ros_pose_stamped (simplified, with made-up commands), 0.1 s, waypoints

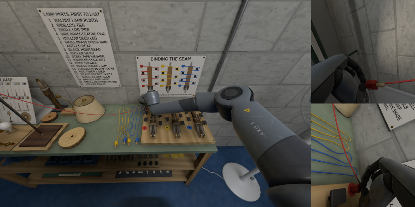R 711 67 788, 39 -20 -90, 65 75 12, 0, tips 15 38 107, 24 49 106, 6 44 69, -13 41 62. L 293 725 1566, 48 87 -12, -64 25 -73, 0, tips 18 -38 107, 24 -52 109, 6 -44 69, -13 -41 61. Base. Head 0 40. Camera 131 0 1287, 77 0 -64, 0 -100 0
right_pose: {position: {x: 0.7112, y: 0.0673, z: 0.7877}, orientation: {x: 0.353, y: 0.908, z: -0.021, w: 0.223}}
right_gripper: {position: 0.0000}
right_thumb: {thumb_x: 0.0151, thumb_y: 0.0379, thumb_z: 0.1070}
right_index: {index_x: 0.0242, index_y: 0.0493, index_z: 0.1059}
right_middle: {middle_x: 0.0056, middle_y: 0.0438, middle_z: 0.0691}
right_ring: {ring_x: -0.0133, ring_y: 0.0410, ring_z: 0.0616}
left_pose: {position: {x: 0.2933, y: 0.7250, z: 1.5658}, orientation: {x: -0.606, y: 0.439, z: 0.079, w: 0.658}}
left_gripper: {position: 0.0000}
left_thumb: {thumb_x: 0.0177, thumb_y: -0.0381, thumb_z: 0.1069}
left_index: {index_x: 0.0244, index_y: -0.0519, index_z: 0.1085}
left_middle: {middle_x: 0.0056, middle_y: -0.0441, middle_z: 0.0688}
left_ring: {ring_x: -0.0133, ring_y: -0.0409, ring_z: 0.0609}
base: {forward: 0.0000, left: 0.0000, turn_left: 0.000}
head: {pan: -0.001, tilt: 0.697}

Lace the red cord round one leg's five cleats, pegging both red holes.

right_pose: {position: {x: 0.7092, y: 0.0653, z: 0.7737}, orientation: {x: 0.352, y: 0.910, z: -0.028, w: 0.219}}
right_thumb: {thumb_x: 0.0173, thumb_y: 0.0405, thumb_z: 0.1064}
right_index: {index_x: 0.0242, index_y: 0.0481, index_z: 0.1078}
right_middle: {middle_x: 0.0056, middle_y: 0.0438, middle_z: 0.0692}
right_ring: {ring_x: -0.0131, ring_y: 0.0406, ring_z: 0.0618}
left_pose: {position: {x: 0.2979, y: 0.7250, z: 1.5639}, orientation: {x: -0.606, y: 0.440, z: 0.080, w: 0.657}}
left_gripper: {position: 0.0003}
left_thumb: {thumb_x: 0.0181, thumb_y: -0.0392, thumb_z: 0.1068}
left_index: {index_x: 0.0245, index_y: -0.0506, index_z: 0.1068}
left_middle: {middle_x: 0.0056, middle_y: -0.0441, middle_z: 0.0681}
left_ring: {ring_x: -0.0134, ring_y: -0.0419, ring_z: 0.0601}
base: {forward: 0.0002, left: 0.0000, turn_left: 0.000}
head: {pan: -0.013, tilt: 0.697}
